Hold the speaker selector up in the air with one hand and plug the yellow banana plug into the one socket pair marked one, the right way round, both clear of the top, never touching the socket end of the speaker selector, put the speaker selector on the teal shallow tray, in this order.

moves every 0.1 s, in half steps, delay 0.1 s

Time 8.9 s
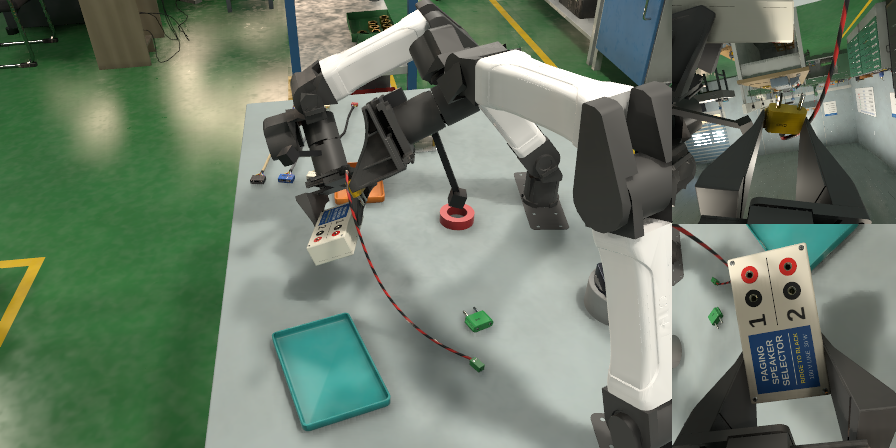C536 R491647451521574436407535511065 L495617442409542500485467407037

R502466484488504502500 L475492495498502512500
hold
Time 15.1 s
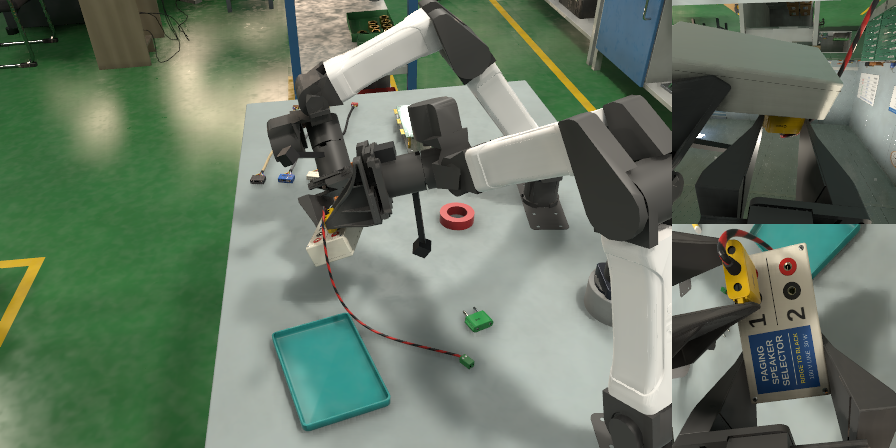C536 R491646450519571433408538514065 L486632443403523509487484402037

R480394474 L533600475455512480500
L531602476451514479500
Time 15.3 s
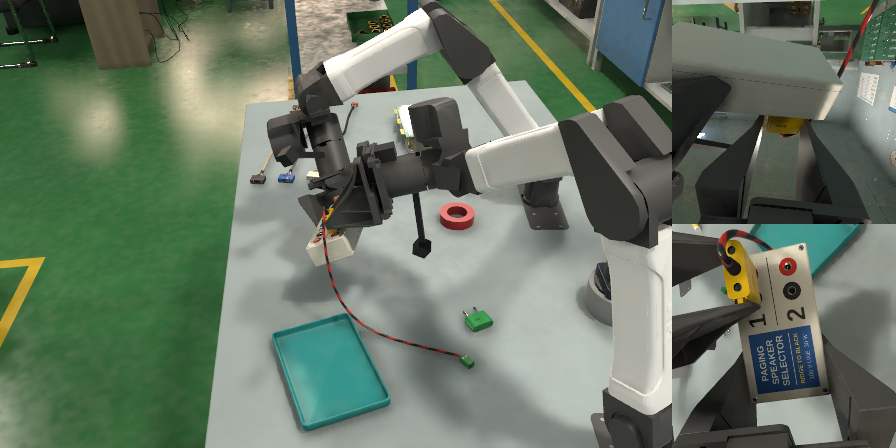C536 R491646450519571433409538514065 L486632443403523509487484402037

L526588468471502478500
L523576464489492477500
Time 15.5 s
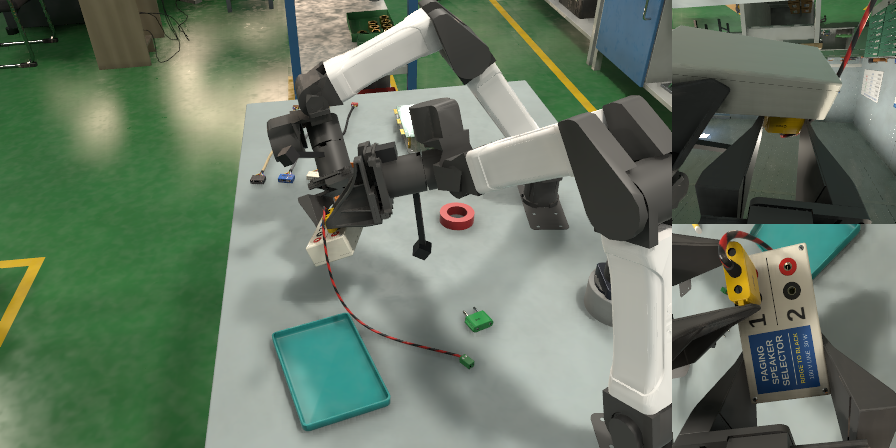C536 R491646450519571432408538514065 L486632443403522511485480403037

L526590472469504478500
R480396474 L530602482443518482500
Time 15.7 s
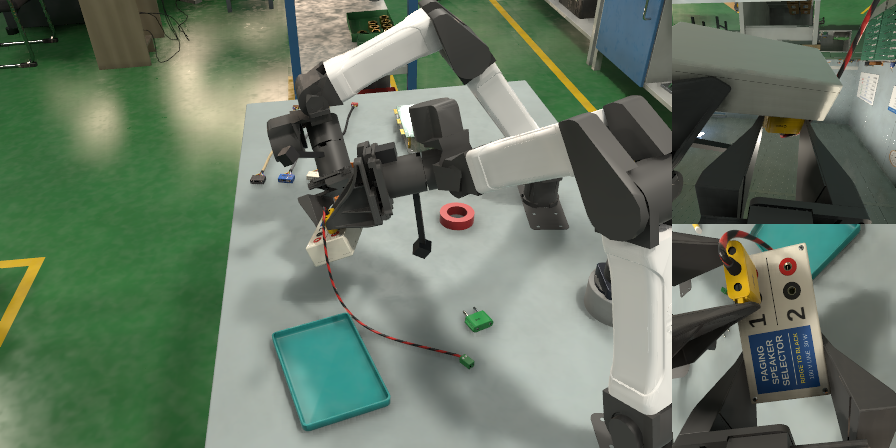C536 R491646450519571432408538514065 L486632442403523508488486402037

L525588474461508481500
L522578467485494478500
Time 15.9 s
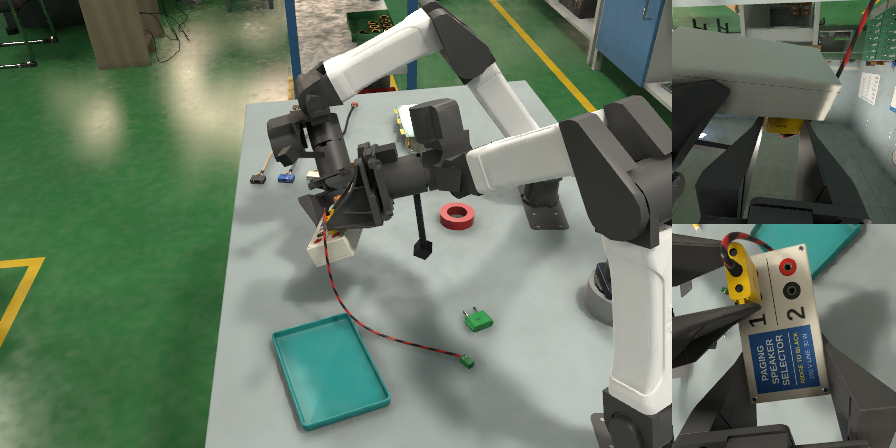C536 R491646450519571432408538513065 L487632443403523510486482403037

L527592474468504476500
L532604483441520480500
